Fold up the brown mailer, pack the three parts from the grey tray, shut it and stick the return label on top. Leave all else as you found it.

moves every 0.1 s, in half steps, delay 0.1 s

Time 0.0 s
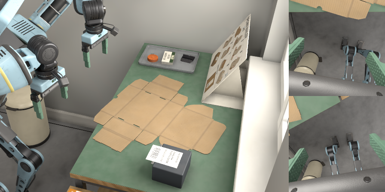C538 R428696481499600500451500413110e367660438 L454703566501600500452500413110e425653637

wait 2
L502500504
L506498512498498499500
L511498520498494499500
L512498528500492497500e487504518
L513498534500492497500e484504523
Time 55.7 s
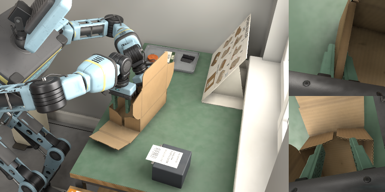C538 R480738529502600499409502542045e429676473 L516757578546585474451500413009e464716664

R472482456487436494500
R471488455487434494490
R472490453489436495500
R474494450491436496492
R475500446492436494500e461498438
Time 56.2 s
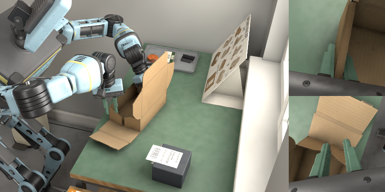C538 R471733517512599492402510483017e422670460 L516757578546585474451500413009e464716664

R477506442492436494493e456502435
R479512436493436495500e453516431
R481520430494436498493e449526427
R482534429496436499500e446532430
R484550435496440499500e452540439
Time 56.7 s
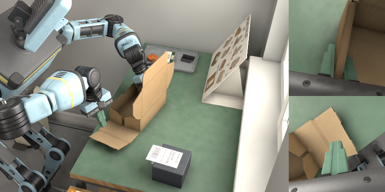C538 R464736500521598497430512429000e409673442 L516757578546585474451500413009e464716664

R493570461497460498500
R500588486498482499500
R504596501
R507592507
R513558519
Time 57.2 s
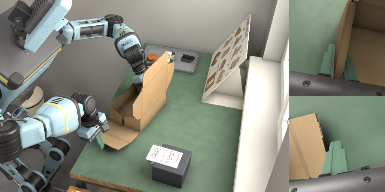C538 R463757493522598500450512414000e405685433 L516757578546585474451500413009e464716664

R520518531501500498500
R523478531509502487500e504492505
R523458523517502475500e479486485
R521454522522504469500e472498478
R523458523522506469500e473508476
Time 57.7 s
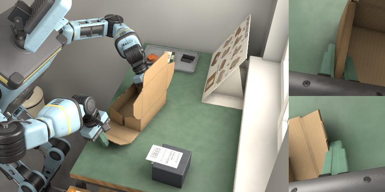C538 R467755499534594508451525416000e407688434 L516757578546585474451500413009e464716664

R526456528520506468500e482506485
R529456532519506469510
R532458542516506474507
R535464547514506480526
R535480547514504483500
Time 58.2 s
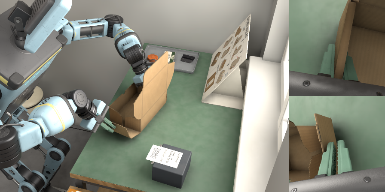C538 R474743508558579520457551425005e403689431 L516757578546585475451500413009e464716664

R532498542516504484540
R528512537513506485529
R530516538508506486518e532530525
R537514545496506492500e550508547
R539510552482508502497e565484570
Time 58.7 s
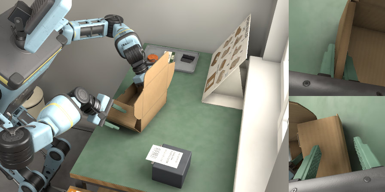C538 R481743520569568525461564433059e410695436 L516757578546585475452500413009e464716663

R535504547470506508500e564464582
R526504536466504513500
R520504527466502517500
R517504522466500520500
R513504516466500520500
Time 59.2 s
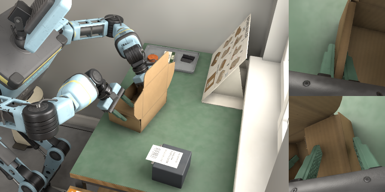C538 R488744530563578502454539420056e425688456 L516758578546585475452500413009e464716663

R509506511466502520500
R505514506470500518500
R503524502474500516500
R501536498479500512500
R502540497483500510495
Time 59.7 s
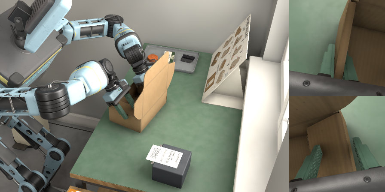C538 R489747532550584479450508414056e432683474 L516758578546585475452500413009e464716663

R499542494490500508500
R499538492495500504491
R496524488
R495508487499500502486
R495498487
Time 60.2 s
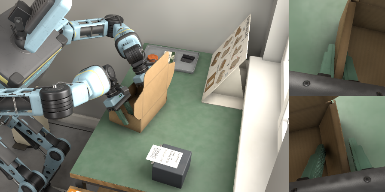C538 R488755530546585473450500413036e433686478 L516758578546585475451500413009e464716663

R496492488500500500477
R498494489
R499498487
hold
hold
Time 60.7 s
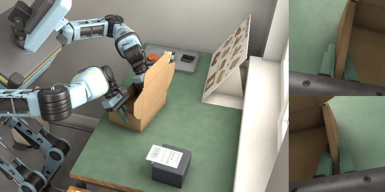C538 R487754528546585474450501414009e432686474 L516758577545585474451500413009e464716663

hold
R503512500500500500500
R503526500500500500504
R503526500
R503528500500500500506
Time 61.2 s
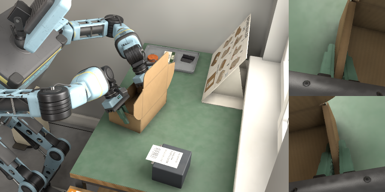C538 R487754528546585474450500413009e433686475 L516758577546585474451500413009e465716663

R502536501
R502546501
R502552501
R504548501
R504546501
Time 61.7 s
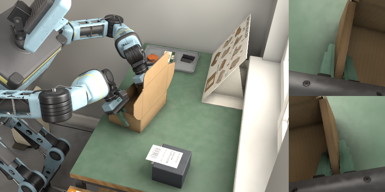C538 R487758528546585474450500413010e433688475 L516758577546585474451500413009e465716663

R504548501
hold
R506544499
hold
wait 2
R504520498 L504510501
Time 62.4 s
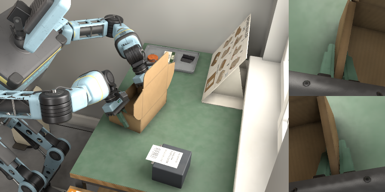C538 R487759528545586474450500413009e433689475 L516758577546585474451500413009e465716663

R505502496 L503500500
R513492485497492498500 L499492494500492497500
R522488472497482498500 L491490489500482497500
R519498469498482499500 L488500486500482500500e513496482
R516514477500486500500 L491514489500486500500e510502482
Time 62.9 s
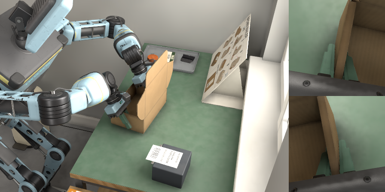C538 R490758524548585477458500409009e432688472 L515756576549585478459500409009e466716662

R511514488
hold
L500508500
hold
R502506497500500497519 L500508500500500497519
R501502498 L501504498
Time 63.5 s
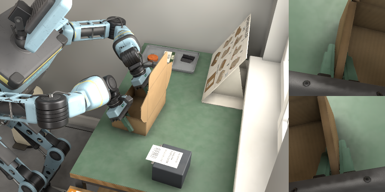C538 R491759523548585480462500408009e431688468 L514757575548585480463500407009e467716659

R501500498498500499513 L503500500500500497520
R502496501 L503496500
R499486502 L500488500
R488460506 L489460505
R479434509e488452499 L479434509500500500500
